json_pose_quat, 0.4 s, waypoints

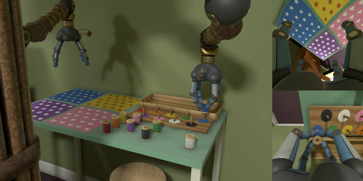R 685 -392 880, 1 0 -100, 71 71 0, 30, tips 0 -25 178, 23 0 178, 0 24 178, -25 0 178. L 662 334 1017, 0 0 -100, 0 -100 0, 195, tips 0 110 179, 110 0 179, 0 -110 179, -110 0 179. Base. Camera -404 -599 1232, 86 43 -27, 45 -89 0
{"right": {"position": [0.685, -0.392, 0.880], "rotation": [0.005, 0.384, 0.924, 0.000], "gripper": 0.030, "thumb": [0.000, -0.025, 0.178], "index": [0.023, 0.000, 0.178], "middle": [0.000, 0.024, 0.178], "ring": [-0.025, 0.000, 0.178]}, "left": {"position": [0.662, 0.334, 1.017], "rotation": [0.001, -1.000, 0.000, 0.001], "gripper": 0.195, "thumb": [0.000, 0.110, 0.179], "index": [0.110, 0.000, 0.179], "middle": [0.000, -0.110, 0.179], "ring": [-0.110, 0.000, 0.179]}, "base": [0.000, 0.000, 0.000]}

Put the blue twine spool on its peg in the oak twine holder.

{"right": {"position": [0.685, -0.391, 0.870], "rotation": [0.000, 0.389, 0.921, 0.001], "gripper": 0.014, "thumb": [0.000, -0.018, 0.175], "index": [0.014, 0.001, 0.174], "middle": [0.000, 0.015, 0.174], "ring": [-0.014, -0.001, 0.173]}, "left": {"position": [0.662, 0.334, 1.016], "rotation": [0.000, -1.000, 0.000, 0.001]}}
